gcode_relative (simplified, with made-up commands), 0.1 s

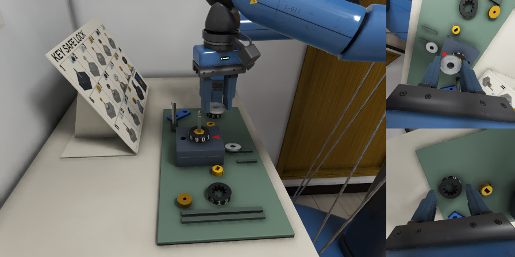R 453 -198 52, 0 0 -100, 5 100 0, 59. L 488 18 166, 0 0 -100, 98 22 0, 40. Base. Camera 576 501 426, -7 -83 -55, -100 7 1

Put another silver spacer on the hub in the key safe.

T2 G91 G1 X8.7 Y-6.1 Z-3.0 A0.1 B-0.1 C0.6 S27.7
